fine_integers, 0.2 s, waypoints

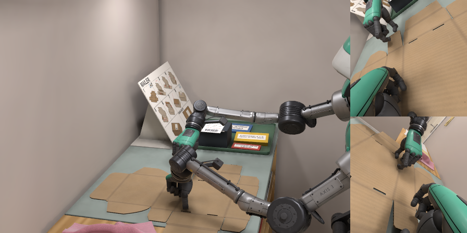R 653 -158 24, 4 21 -98, 17 96 21, 28, tips 16 17 107, 16 76 108, 6 43 74, -10 40 66, -21 39 60. L 606 58 -1, 2 0 -100, -34 94 0, 26, tips 16 -18 107, 16 -74 107, 6 -44 74, -10 -40 66, -22 -39 59. Base. Camera 240 1416 736, 26 -91 -31, -96 -27 -1
65332,-15769,2443,2653,30867,3320,2780,1570,1687,10684,1622,7584,10770,599,4349,7446,-998,4015,6591,-2139,3896,5972,60632,5757,-138,-5423,30782,-17,2648,1589,-1765,10655,1638,-7447,10714,618,-4380,7435,-969,-4030,6596,-2169,-3927,5946,0,0,0

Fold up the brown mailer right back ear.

65581,-14383,3589,2664,30804,4101,2208,1767,2232,10421,1622,7598,10775,600,4330,7493,-1001,4024,6580,-2104,3890,6049,60540,5842,-2016,-5472,30946,104,3140,1713,-1640,10700,1438,-8295,11114,620,-4388,7387,-969,-4032,6602,-2156,-3927,5956,1,-7,-3
